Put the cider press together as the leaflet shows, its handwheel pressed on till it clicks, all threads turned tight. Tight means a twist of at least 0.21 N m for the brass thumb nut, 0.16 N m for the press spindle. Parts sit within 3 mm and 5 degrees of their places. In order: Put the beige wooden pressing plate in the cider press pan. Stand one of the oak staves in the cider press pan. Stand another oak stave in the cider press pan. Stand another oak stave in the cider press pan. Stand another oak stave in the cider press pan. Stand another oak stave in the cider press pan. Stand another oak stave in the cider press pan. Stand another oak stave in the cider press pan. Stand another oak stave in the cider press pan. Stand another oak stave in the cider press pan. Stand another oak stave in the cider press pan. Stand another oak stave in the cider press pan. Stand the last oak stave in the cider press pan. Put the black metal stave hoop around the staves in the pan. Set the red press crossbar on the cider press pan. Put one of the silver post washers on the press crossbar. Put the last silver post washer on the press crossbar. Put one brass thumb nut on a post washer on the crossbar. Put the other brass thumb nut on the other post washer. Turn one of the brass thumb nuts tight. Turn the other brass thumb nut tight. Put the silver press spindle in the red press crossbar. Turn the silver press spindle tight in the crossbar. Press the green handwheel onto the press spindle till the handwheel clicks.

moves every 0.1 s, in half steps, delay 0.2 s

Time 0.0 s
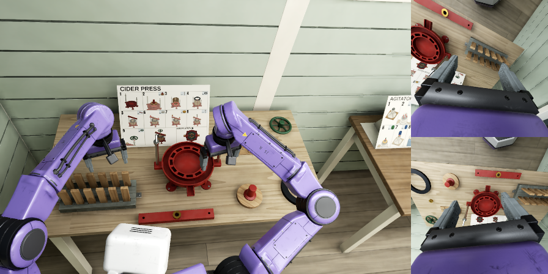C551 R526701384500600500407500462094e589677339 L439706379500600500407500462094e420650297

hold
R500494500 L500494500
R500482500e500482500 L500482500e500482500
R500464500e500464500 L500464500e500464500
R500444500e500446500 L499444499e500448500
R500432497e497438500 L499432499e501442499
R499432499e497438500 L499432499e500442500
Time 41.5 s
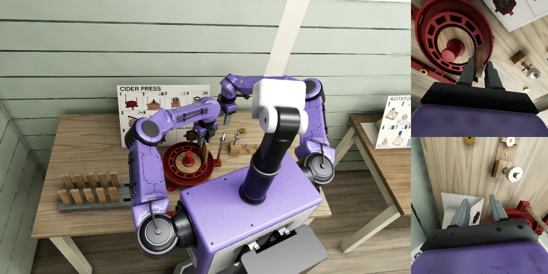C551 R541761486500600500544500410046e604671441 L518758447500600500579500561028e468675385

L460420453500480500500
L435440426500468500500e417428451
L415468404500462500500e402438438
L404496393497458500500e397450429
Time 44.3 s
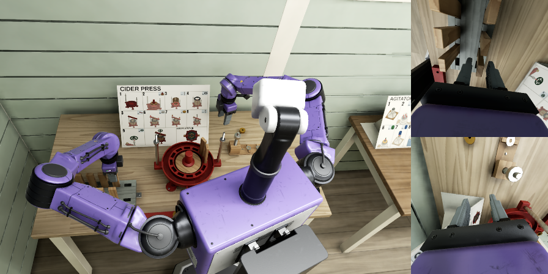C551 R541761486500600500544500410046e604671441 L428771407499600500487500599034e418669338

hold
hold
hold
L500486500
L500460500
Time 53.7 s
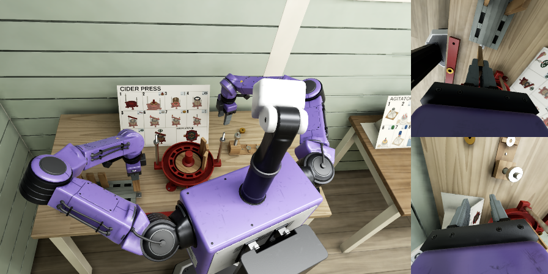C551 R541761486500600500544500410046e604671441 L455754399499600500472500596011e422654336

L639476548501476499500e585468593
L638476550501476499500e590474589
L639480548501476499500e595480583
L638480550501476499500e601486578
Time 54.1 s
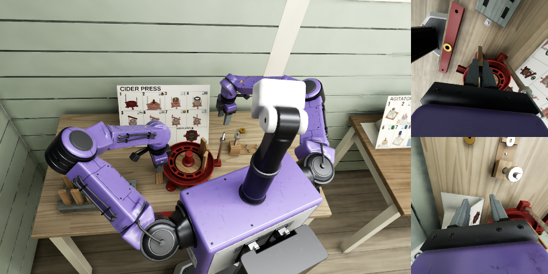C551 R541761486500600500544500410046e604671441 L477750407499600500459500591011e434648352

L638484550501476499500e603494574
L635490550501476499500e603502568
L616504540500480497500
L581520529500486497500
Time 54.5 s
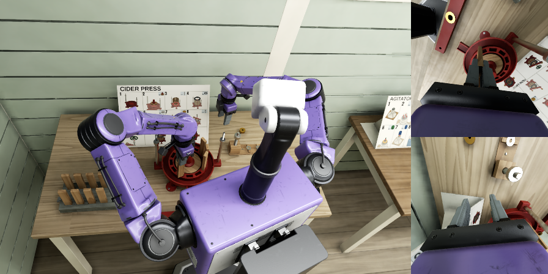C551 R541761486500600500544500410046e604671441 L498747414499600500448500585011e450645365

L546526518
L518520508501496499500
hold
hold
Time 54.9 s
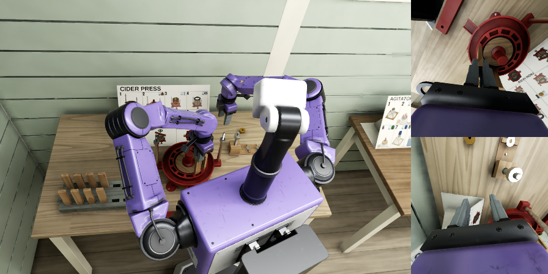C551 R542761486500600500544500410046e604671441 L514749420500600499440500580011e462647373

hold
L501500501
hold
L500504503
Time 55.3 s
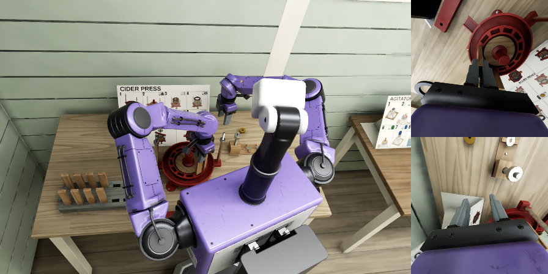C551 R541761486500600500544500410046e604671441 L514750420500600500440500580011e463647374

L499510501
L499522501
L500532500
L500538500
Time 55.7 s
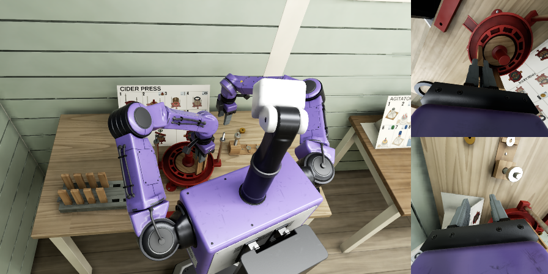C551 R541761486500600500544500410046e604671441 L514751420500600500440500580011e463648374

L500538500
L500528500
hold
hold
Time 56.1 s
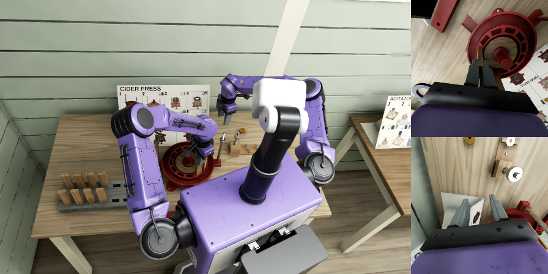C551 R541761486500600500544500410046e604671441 L514756421500600500440500580011e464650376

hold
hold
L500504500500500500517
hold
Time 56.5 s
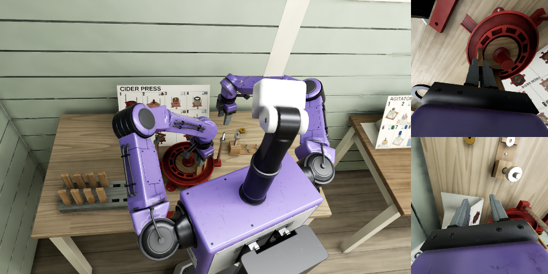C551 R541760486500600500544500410046e604671441 L514758421500600500440500580011e465651377

hold
hold
L499494499
L499472499
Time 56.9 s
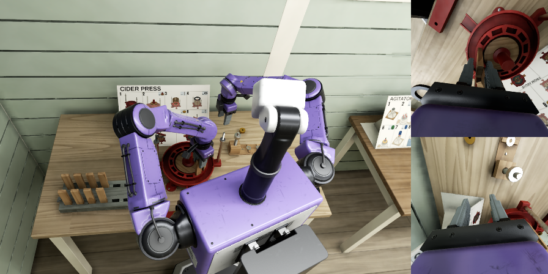C551 R541761486500600500544500410046e604671441 L514758421500600500440500580028e465651377

L494450497500500500506
L472438485500506500500e462468464
L443440468500510500500e438466451
L412464451500516500500e415474440
